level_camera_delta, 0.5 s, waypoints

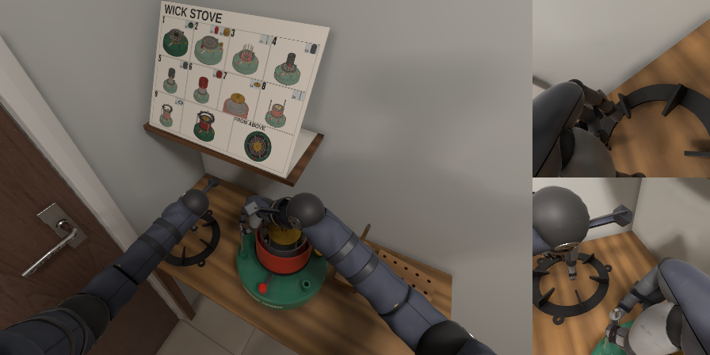R -59 556 357, -46 88 -14, -29 0 96, 0, tips 15 36 124, 16 57 126, 6 45 63, -10 42 56, -22 41 51. L -264 701 460, 0 100 0, 88 0 -48, 41, tips 15 -8 125, 15 -86 126, 6 -44 74, -10 -40 66, -21 -39 60. Base. Camera 770, 0 72 69, 100 0 0

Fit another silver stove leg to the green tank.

R500512500t501503499i501495499m500500500r500500500l500500500 L500500500500500500501t500500500i500500500m500500499r500500500l500501500 B500500499
